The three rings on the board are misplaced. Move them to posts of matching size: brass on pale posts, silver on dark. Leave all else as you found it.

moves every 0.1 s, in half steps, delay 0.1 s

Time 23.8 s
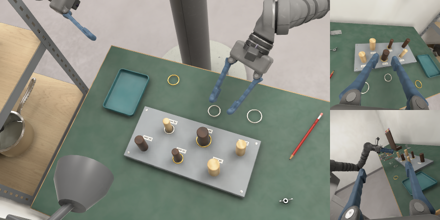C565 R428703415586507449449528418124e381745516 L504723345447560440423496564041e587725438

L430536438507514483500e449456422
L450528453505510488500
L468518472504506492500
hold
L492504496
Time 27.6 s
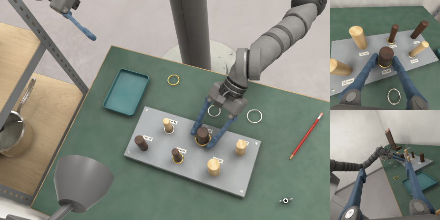C565 R428703415586507449449528418124e381745517 L493751336449567446427501569044e576730434

L501498497503502501504
L503486495
L503466495500502500500
L503438497
L502416499
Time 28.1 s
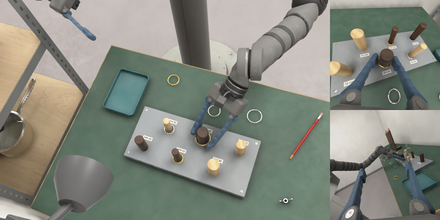C565 R428703415586507449449528418124e381745517 L493745335448567446428500570044e577727432

L500404500
L499406498
L504424486500502500500
L509448468500506500500
L518472438500512500500e483466465
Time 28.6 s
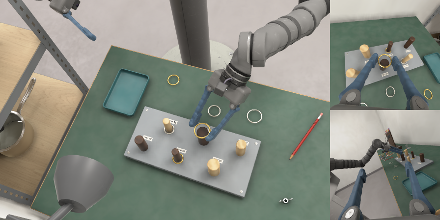C565 R428703415586507449449528418124e381745516 L494729333448567447429500570044e579718426

L525488413500518500500e471462459
L528500401500520500500
L525512406498518501500
L520518429498512501500
L515522454498508501500
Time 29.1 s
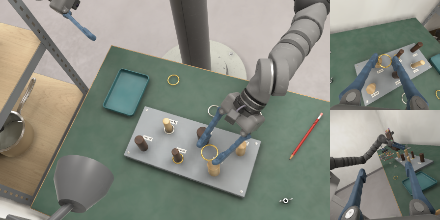C565 R428703415586507449449528418124e381745517 L499729315441567455439500579044e572710417

L507518477
hold
hold
hold
L500500500
hold
